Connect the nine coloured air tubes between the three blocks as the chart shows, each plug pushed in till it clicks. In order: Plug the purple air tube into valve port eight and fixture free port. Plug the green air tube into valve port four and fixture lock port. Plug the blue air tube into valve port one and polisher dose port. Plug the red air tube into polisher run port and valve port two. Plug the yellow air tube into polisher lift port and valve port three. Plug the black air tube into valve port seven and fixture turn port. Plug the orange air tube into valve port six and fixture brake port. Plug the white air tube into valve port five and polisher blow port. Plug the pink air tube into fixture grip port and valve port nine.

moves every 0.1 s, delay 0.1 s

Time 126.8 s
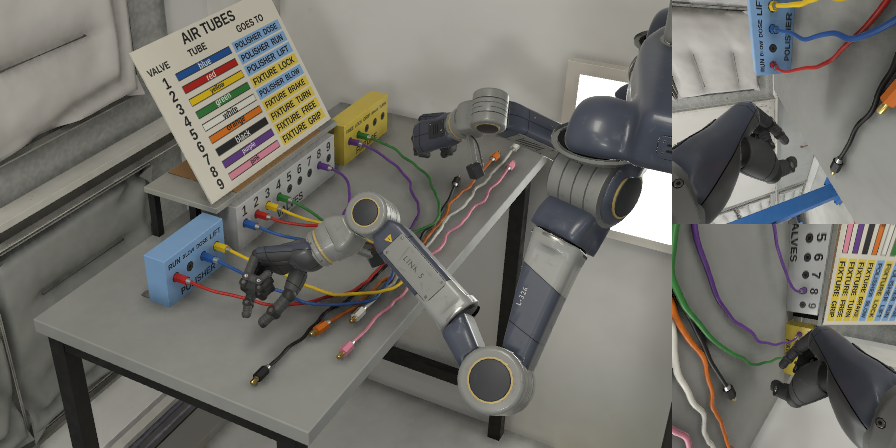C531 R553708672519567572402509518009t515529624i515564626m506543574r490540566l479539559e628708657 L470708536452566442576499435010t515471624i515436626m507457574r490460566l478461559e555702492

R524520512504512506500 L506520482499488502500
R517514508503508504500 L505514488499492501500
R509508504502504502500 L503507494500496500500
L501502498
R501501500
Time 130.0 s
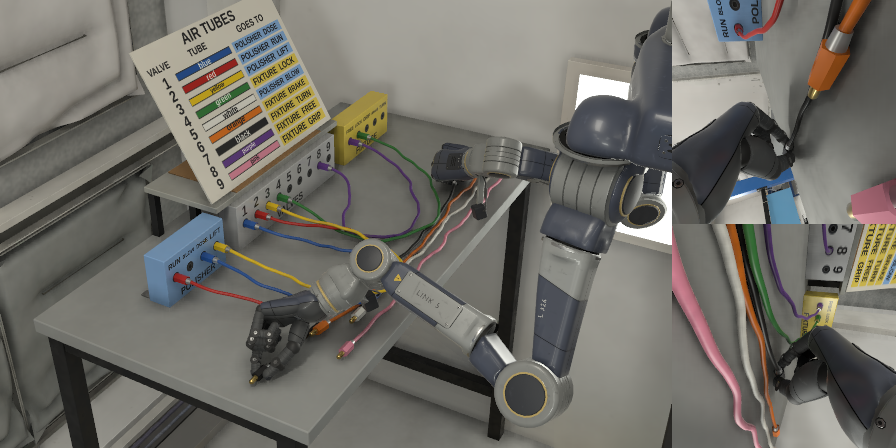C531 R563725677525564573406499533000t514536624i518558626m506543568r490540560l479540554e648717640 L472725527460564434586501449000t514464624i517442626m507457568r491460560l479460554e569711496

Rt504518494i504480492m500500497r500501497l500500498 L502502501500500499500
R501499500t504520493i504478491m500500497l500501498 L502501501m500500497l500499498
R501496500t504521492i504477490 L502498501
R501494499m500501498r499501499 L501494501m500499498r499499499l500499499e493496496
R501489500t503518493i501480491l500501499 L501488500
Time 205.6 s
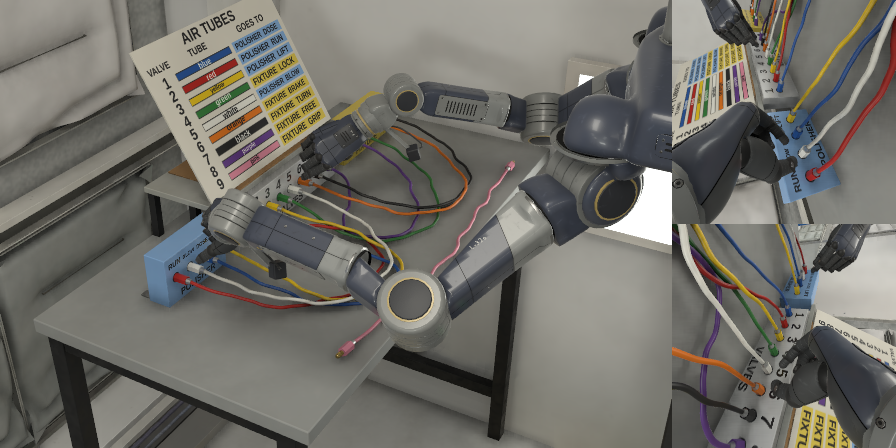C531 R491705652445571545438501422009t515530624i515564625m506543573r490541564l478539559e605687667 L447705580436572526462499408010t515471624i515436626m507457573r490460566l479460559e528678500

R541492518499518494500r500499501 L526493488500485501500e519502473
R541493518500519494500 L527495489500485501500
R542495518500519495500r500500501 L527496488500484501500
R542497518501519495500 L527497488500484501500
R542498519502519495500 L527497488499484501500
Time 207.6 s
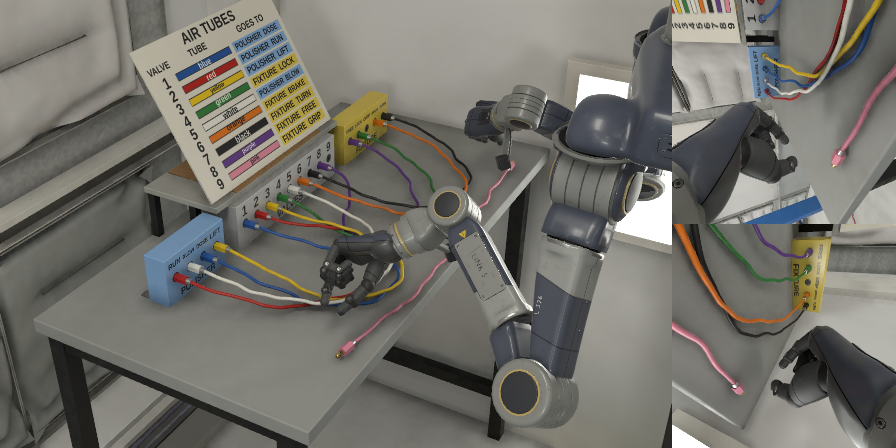C531 R585709690541565564413505549009t515530624i515564625m506544574r490540566l479539560e652710654 L501710546447565445572500431010t515471624i515436626m507457574r490460566l478461560e568707490

R521516509502510503500e520503484 L513515493499492500500
R513510505501506501500e511501492 L508510496500495500500
R506504502
L501501499
hold
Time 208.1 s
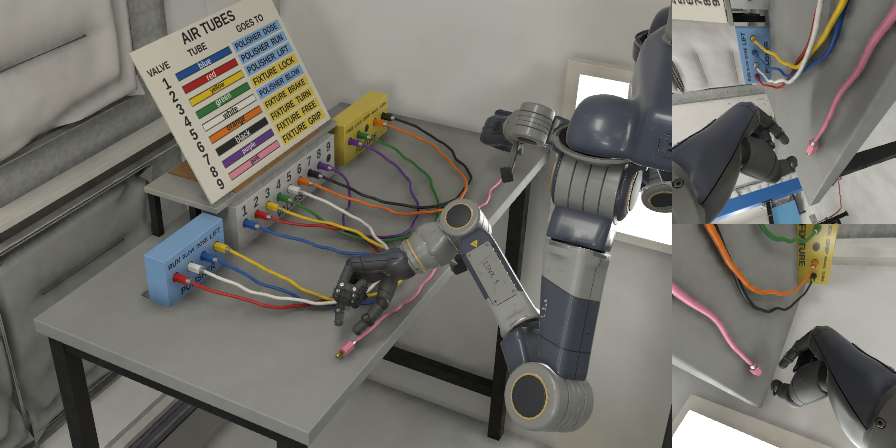C531 R594715693546564561420501560009t515530624i515564625m506544574r490540566l479539560e662712646 L506716544453564439579500439010t515471624i515436626m507457574r490460566l478461560e573708489

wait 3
L501500499
L500501499
hold
L501500499
hold
hold
R501502500500500501500 L501502499
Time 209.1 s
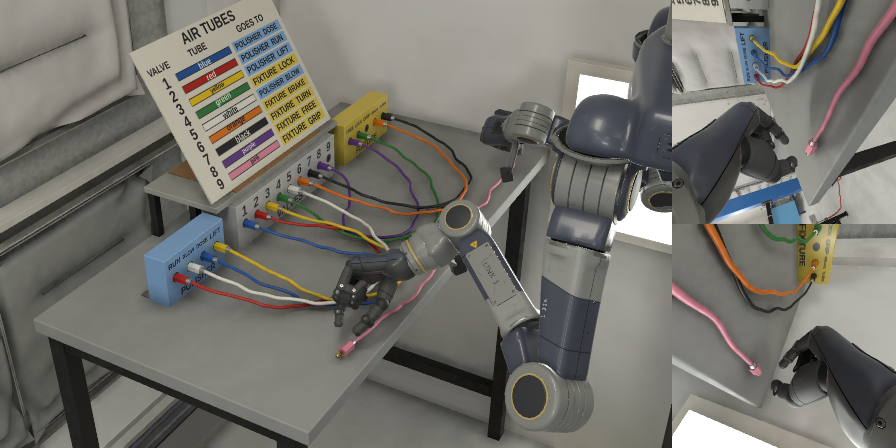C531 R594715693547564561420501560009t515530624i515564625m506544574r490540566l479539560e662712646 L505716543453564439579500439010t515471624i515436626m507457574r490460566l478461560e573708489

R500506499 L501505499
R500511499 L500510498
R500516499 L500515497500499500500e498494492
R501517499 L501516497e492490489
R501515499 L501515498e492491490
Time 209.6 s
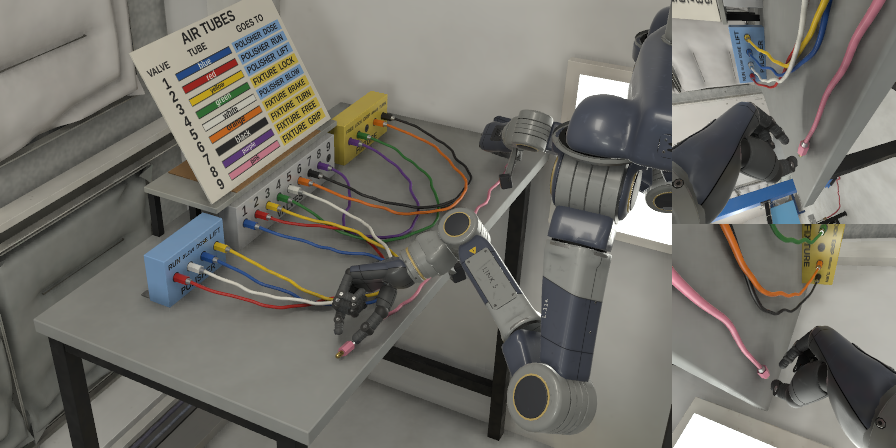C531 R593720693546564561420500560009t515530624i515564625m506544574r490540566l479539560e664712645 L505720543454564439580500440010t515471624i515436626m507457574r490460566l478461560e573706486

R501511499 L501512499e494494494
R501508500 L501508500e494495496
R501504500 L501504500e495496498
hold
R500500499
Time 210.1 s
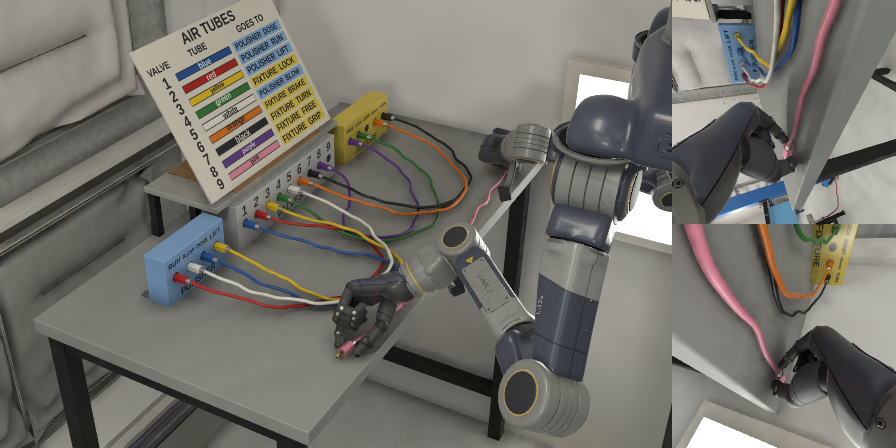C531 R593726693546564561420500560009t515530624i515564625m506544574r490540566l479539560e666711645 L505726542454564439580500440010t514471624i515436625m507457574r490460566l478461560e569702483

Rt500499501
Lt501500500
hold
Rt501505500i501495500 Lt501495500i501505500
Rt501506500
R501501500t501507500i501494500 L501500500i501506500
Rt501506500i501494500 Lt500495500i501507499
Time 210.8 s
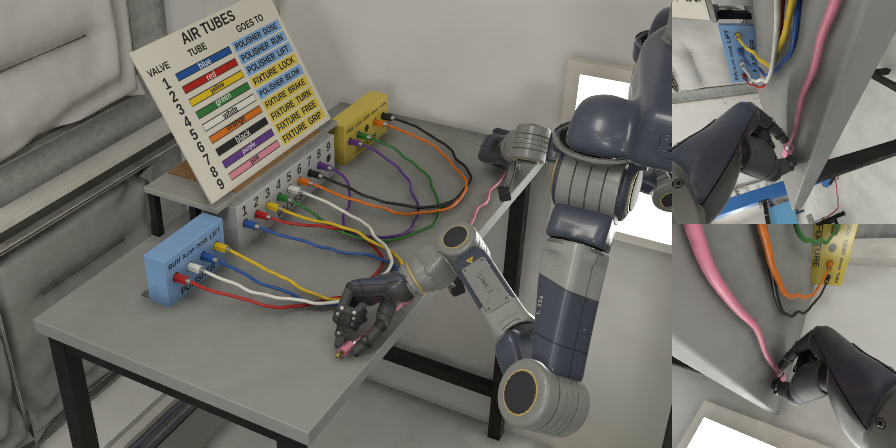C531 R593726693546564561420500560006t515532625i515562626m506544574r490540566l479539560e666711645 L505726542453564439580501440006t515468624i515437626m507457574r490460566l478461560e569702483

R501501500500500500500t500502499i500496499 Lt500496500i501507499
Rt501510496i502489496m500500499r500500499l500501499 Lt500499500i500504499
R502501500t502518493i503481492m500500497r500500497l500500497 Lt501491497i502512496m500500499r500500499l501500499
Rt503523491i504477490 L501501499t502483493i503520492m500500497r500500497l501500497
Rm500500497r500500497l501500497 Lt503478491i505524490
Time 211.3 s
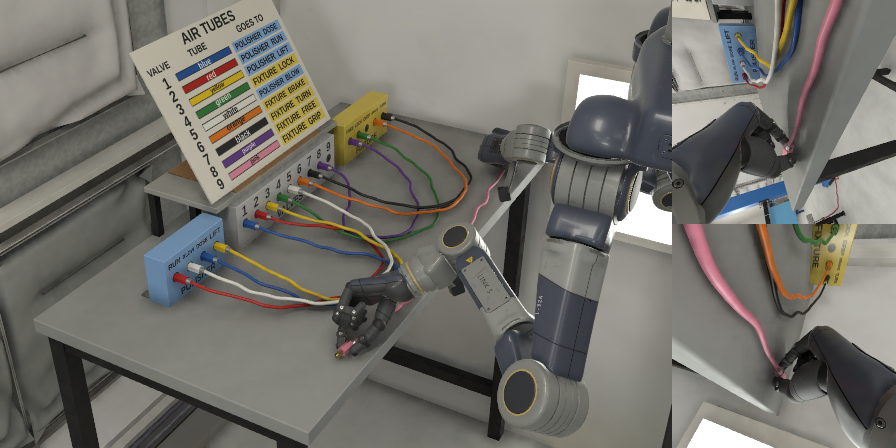C531 R593726693546564561420500560001t515536624i516560626m506544573r490540565l479539558e666711645 L505726542454564439580501440002t515465625i515440626m507457574r490460566l478461559e569702483

Rm500500497r500500497l501501497 Lm500500497r500500497
Rm500500497 Lm500500497r500500497l501499497
Rm500500497r500500497l500500498 Lm500500497
Rm500500497r500500497l500500498 Lm500500497r500500497
Lm500500497r500499497l500500498
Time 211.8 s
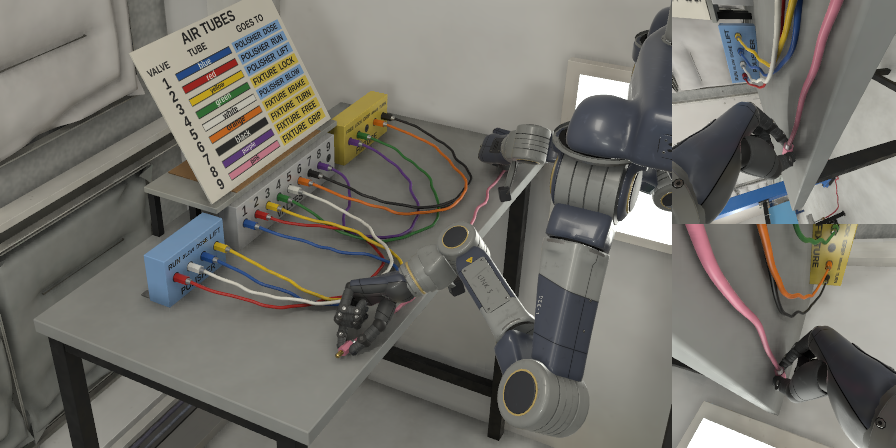C531 R593726693546564561420500560000t515537624i516560625m506544568r490540560l479540554e666711645 L505726542453564439580501440000t515464624i515441626m507456569r490460561l479460555e569702483

R501500499m500500497r500501497l500501498 L501500499
R501497499 L501497499m500500497r500499497l500500498
R501494499 L501493500
R501489500t502517494i503481493m500500497r499501499l500501499 L501489500t502483494i504519493m500500497r500499498l500499499
R501488500t501510497i502488496 L501489500t501490497i502513496m500499498l500499499
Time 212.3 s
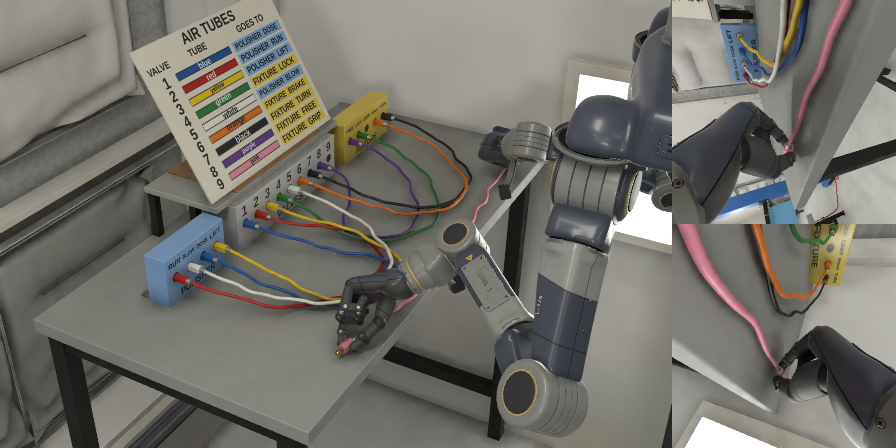C531 R593724693546564561420500560000t515536624i516559625m507544565r490541557l479541552e666711645 L505724542454564439580500440000t515464624i516441626m507456565r490459557l479460552e568703483

Rt501509497i502489496m500501498r499501499 L501493499t501491497i502512496r500499499
Rr500501499 Lm500499499r500498499l500499499
R501499500 L501499499
Ri501490497 Li501511497
hold
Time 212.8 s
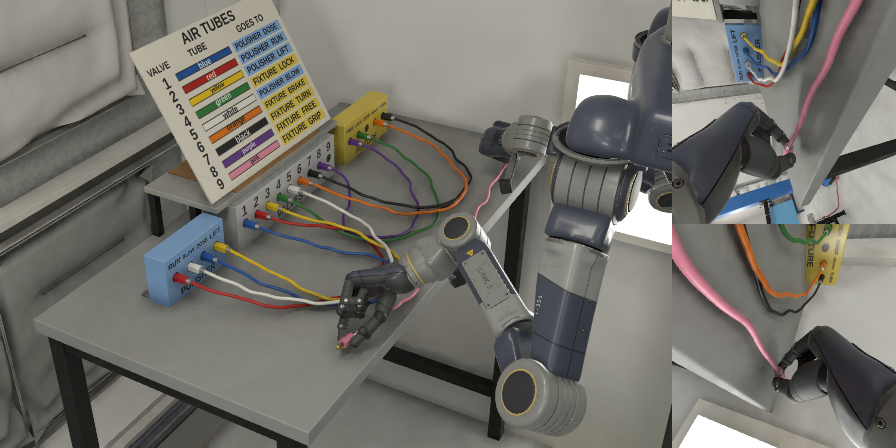C531 R593722693546564561420500560002t515535624i516559625m507545562r490542556l478541551e665712645 L505721542454564439580500440002t515465624i516441626m507455563r490457556l478458551e568703484

hold
R501500499
R501499499t501512496i502488496r500501500 L501499500t502488496i502513495
R500495500t501513496i502486495 L500495502t502486495i503514494
R497489501500498500500t501514496 L498489505500501500500i503515494
